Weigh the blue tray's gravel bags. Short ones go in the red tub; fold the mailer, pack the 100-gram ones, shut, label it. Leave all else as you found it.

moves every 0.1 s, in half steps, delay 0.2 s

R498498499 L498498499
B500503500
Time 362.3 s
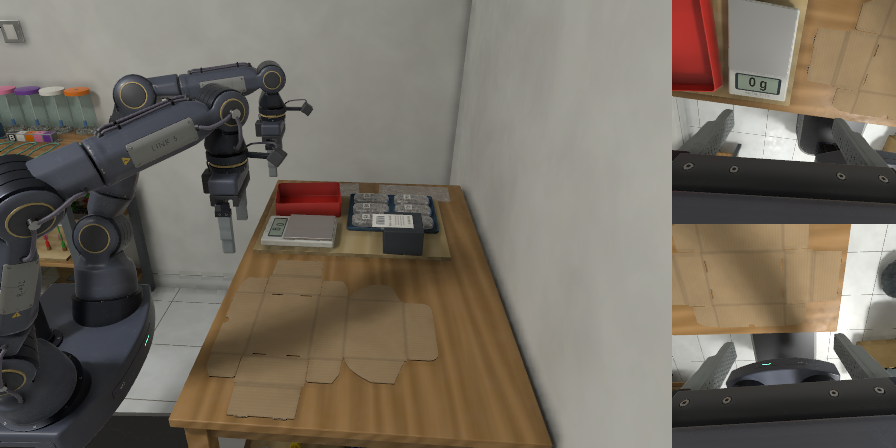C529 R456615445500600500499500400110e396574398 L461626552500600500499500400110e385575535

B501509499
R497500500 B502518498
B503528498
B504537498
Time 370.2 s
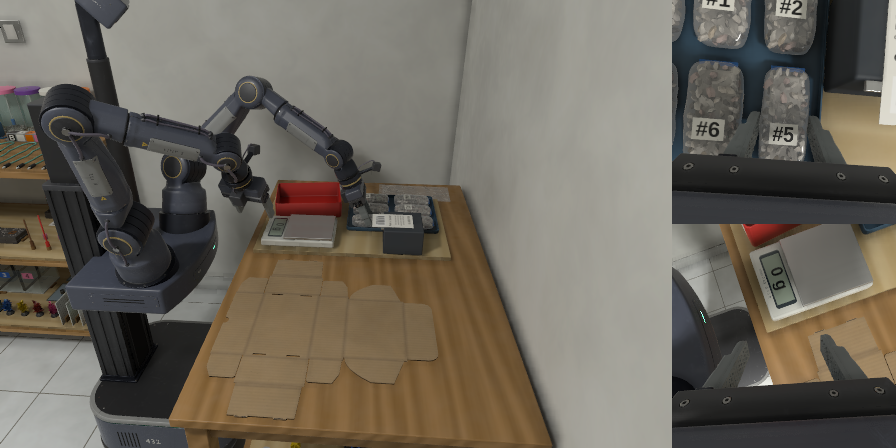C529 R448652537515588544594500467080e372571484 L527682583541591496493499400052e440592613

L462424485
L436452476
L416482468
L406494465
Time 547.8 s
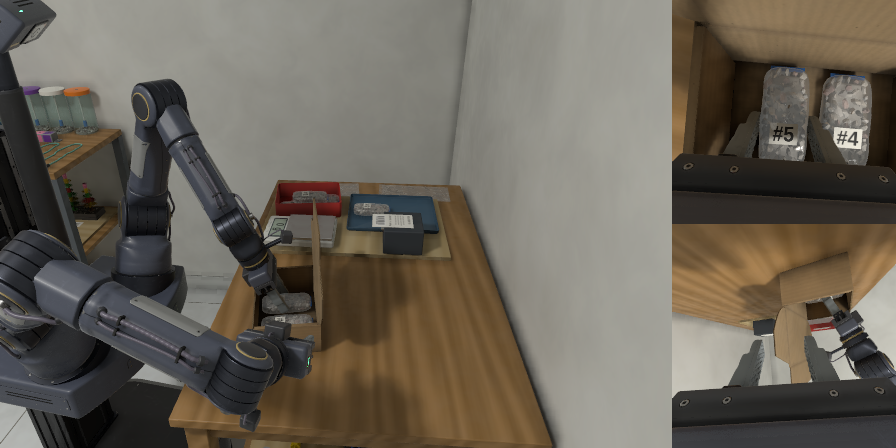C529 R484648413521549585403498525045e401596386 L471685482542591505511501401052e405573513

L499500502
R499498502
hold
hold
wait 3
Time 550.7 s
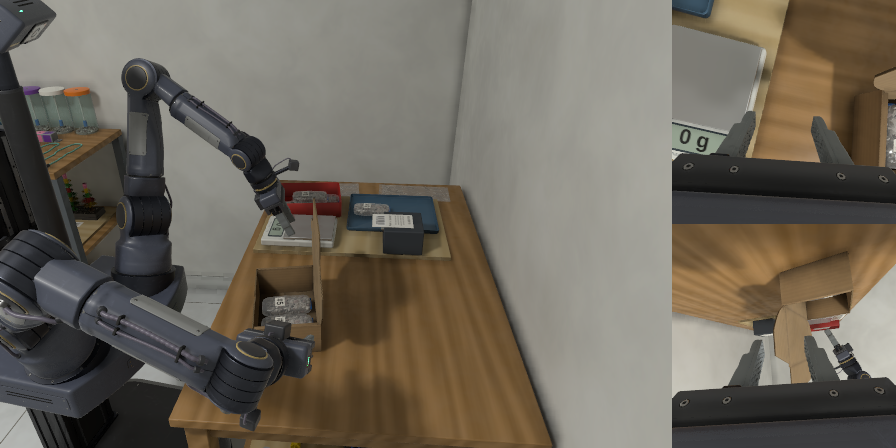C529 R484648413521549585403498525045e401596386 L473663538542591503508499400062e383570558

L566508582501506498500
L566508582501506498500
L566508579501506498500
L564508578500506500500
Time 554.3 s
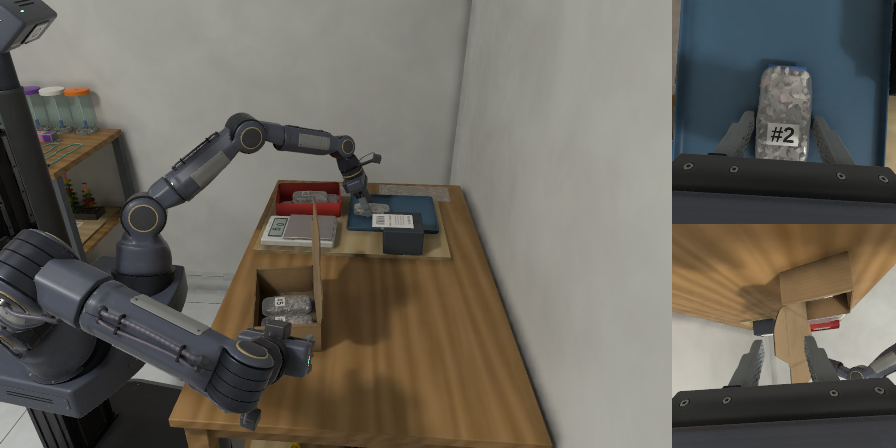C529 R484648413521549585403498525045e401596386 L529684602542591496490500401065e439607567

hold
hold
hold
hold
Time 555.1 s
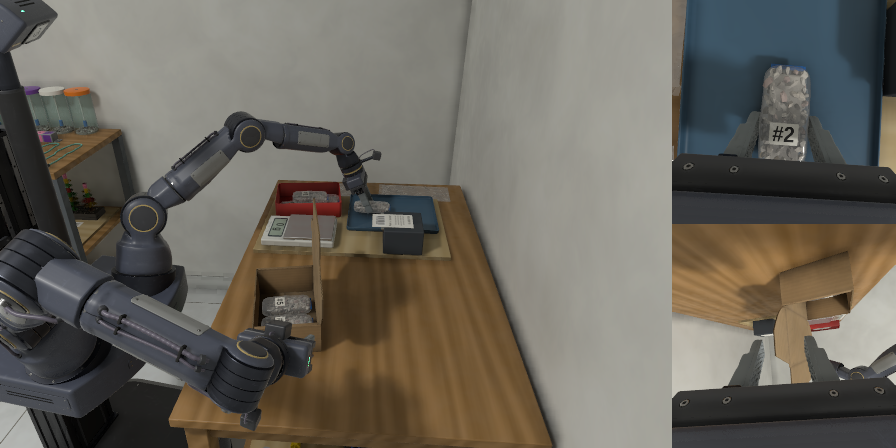C529 R484648413521549585403498525045e401596386 L529678602542591496490500401052e439606567

L466432462500496500500e468440464
L443464434500496500500e444420458
L431484421500494500500
L425492415500494500500
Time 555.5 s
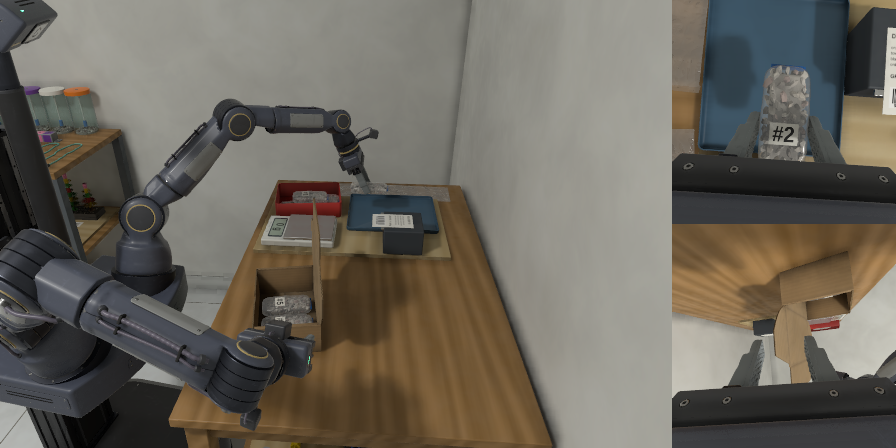C529 R484648413521549585403498525045e401596386 L524662596542591496492500400052e434596562

L425498415502494501500
L425500415499494502500
L427500414499494502500
L427500417499494502500
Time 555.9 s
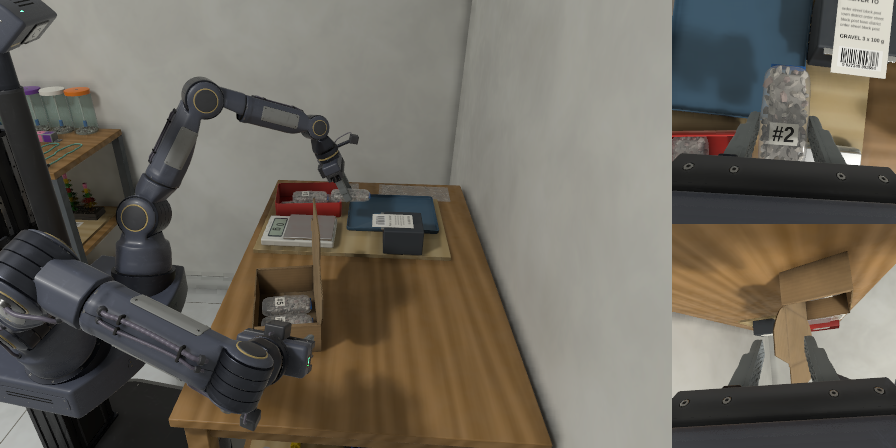C529 R484648413521549585403498525045e401596386 L509661578543590499496501400052e417580554

L428498418500494500500
L427498417500494500500
L425498415499494502500
L425498415499494502500
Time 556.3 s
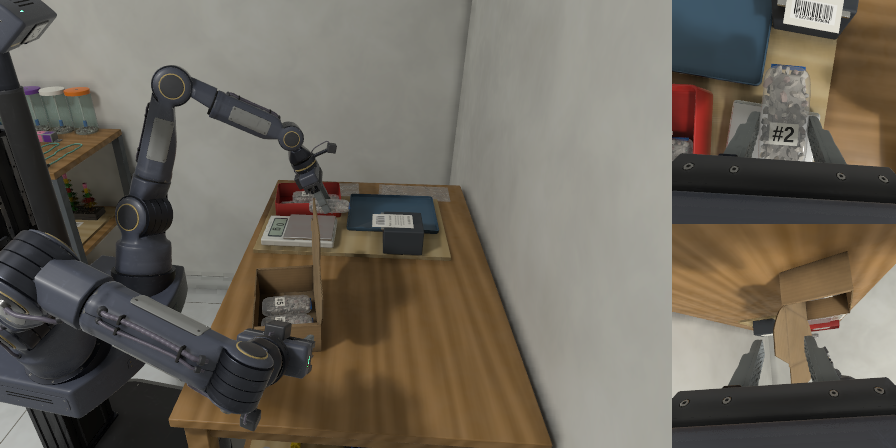C529 R484648413521549585403498525045e401596386 L493661561543590501501500400052e401572551

L427498417499494502500
L428500418500492500500
L428500415500492500500
L431498412500494500500
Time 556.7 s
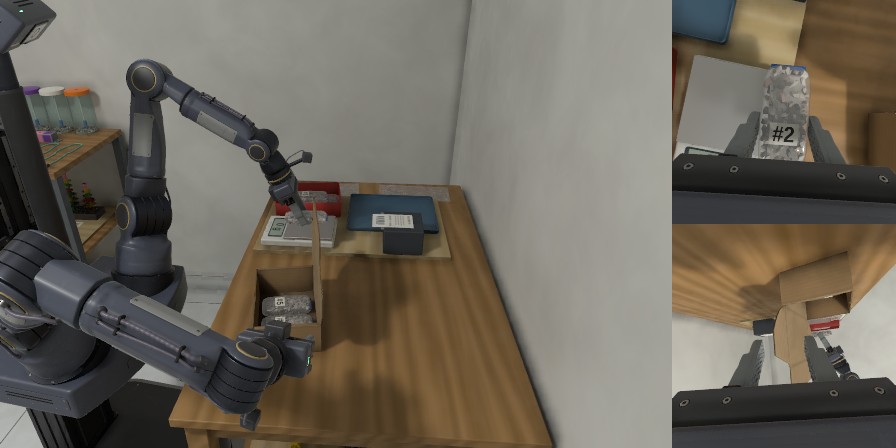C529 R484648413521549585403498525045e401596386 L478661543542591502505500400052e387570555

L446498407499494502500
L465498400
L489498394
L506498393500498500500
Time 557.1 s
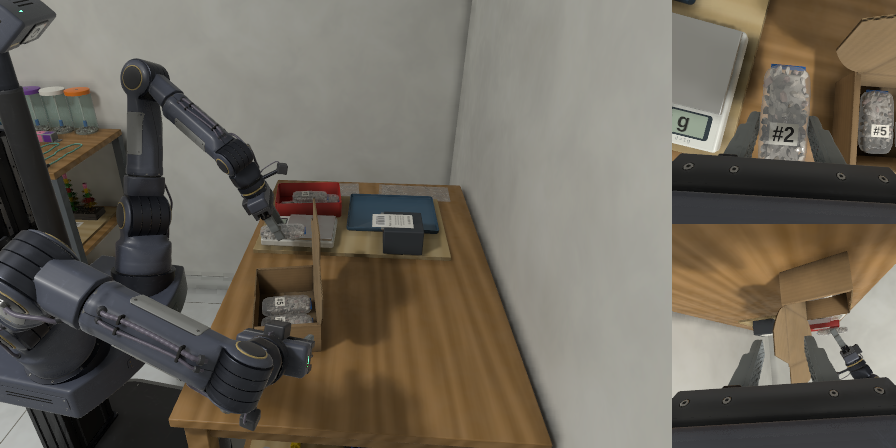C529 R484648413521549585403498525045e401596386 L465661523542591504510500401052e382571560

L516500391
L520498392
L522498394e540498410
L523500392e537502407
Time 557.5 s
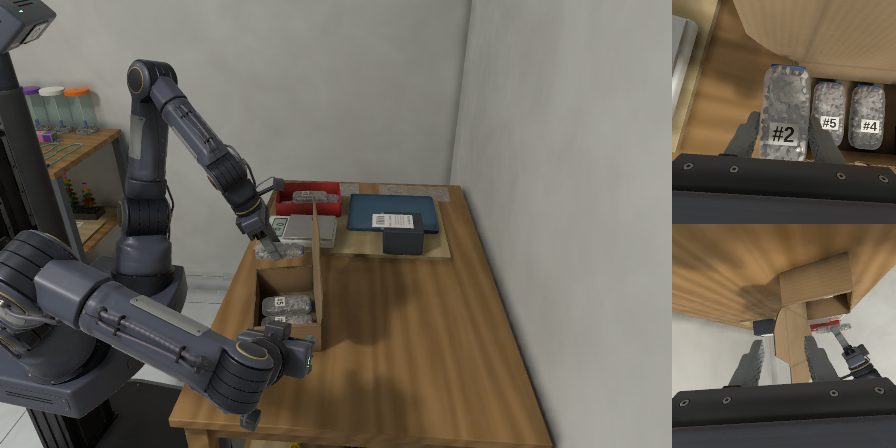C529 R484648413521549585403498525045e401596386 L466661500542591506511501401052e391568545

L519512402e536510411
L517524414
L510518453
L502504486
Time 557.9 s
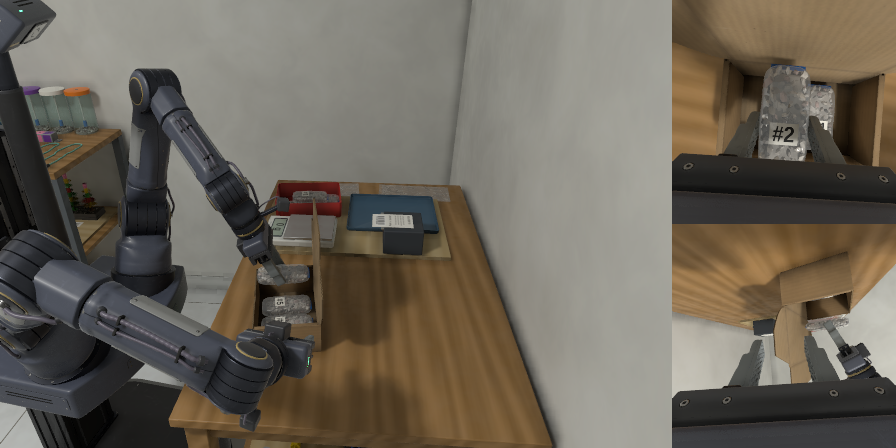C529 R484648413521549585403498525045e401596386 L471663477542591506511501401052e400569526

L499498502
hold
L500502503
L499522504
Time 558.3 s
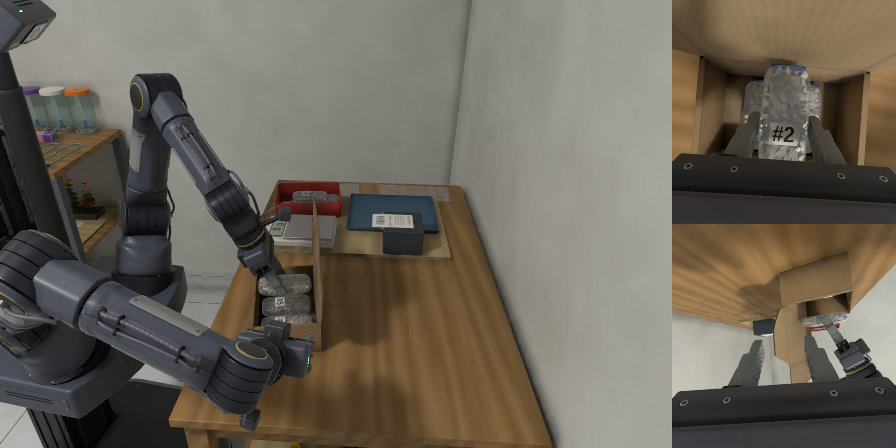C529 R484648413521549585403498525045e401596386 L472665473542591505511500401052e402570520

L499544504
L499550504
L499548504
L499540504
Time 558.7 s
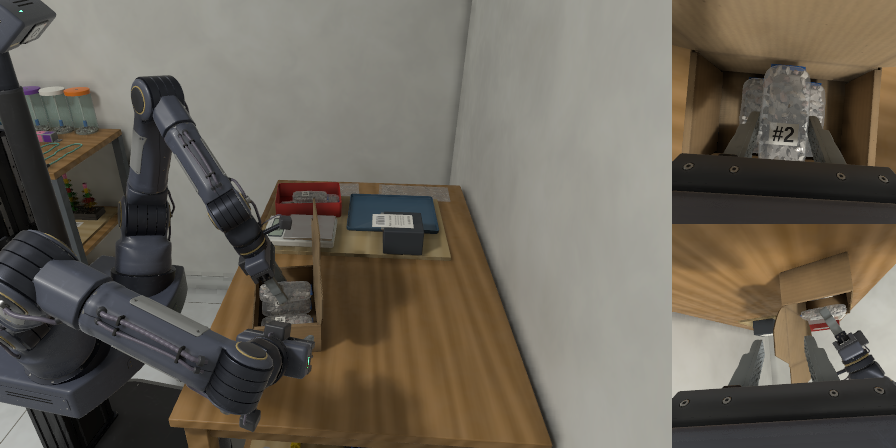C529 R484648413521549585403498525045e401596386 L472671473542591505511500401052e403571517

L499536504500502500510
L499518502
hold
L499498502
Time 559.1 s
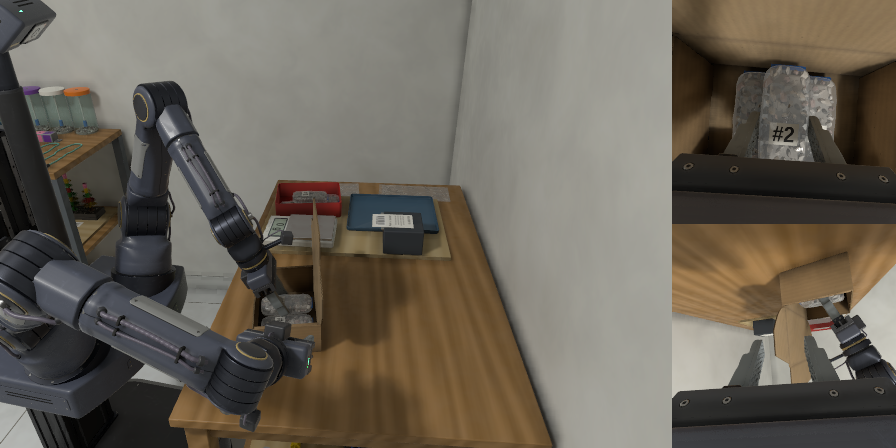C529 R484648413521549585403498525045e401596386 L472680474542591505510501401052e406573512

hold
hold
hold
hold
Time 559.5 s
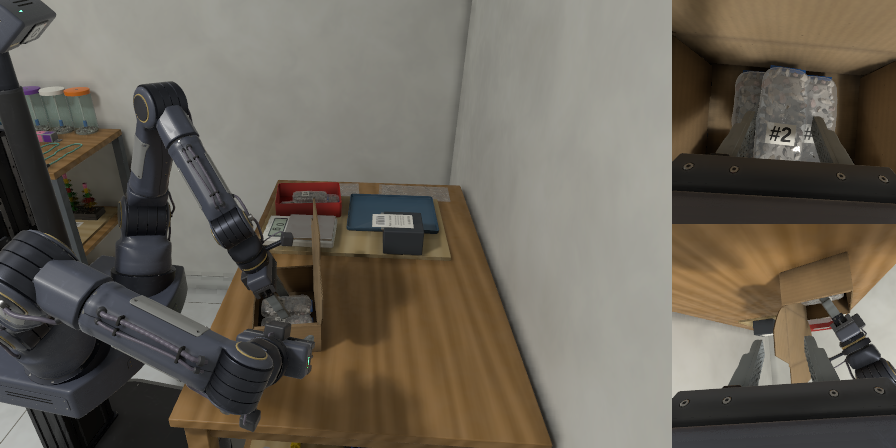C529 R484648413521549585403498525045e401596386 L472680474542591505510500401062e407573511

hold
hold
L497500503
hold
hold
